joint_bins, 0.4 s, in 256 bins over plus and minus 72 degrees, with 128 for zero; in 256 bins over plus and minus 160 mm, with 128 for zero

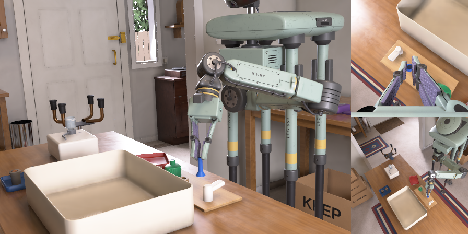R joints -85 93 68 121 102 92 -60, 689 218 109, 46 21 -86, 42 -91 0, 11. Torso joints 577. Base. Camera 1446 932 426, -67 -71 -20, -72 69 -5

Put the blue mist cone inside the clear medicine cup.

141 135 120 133 117 131 124 19 128 128 128 128
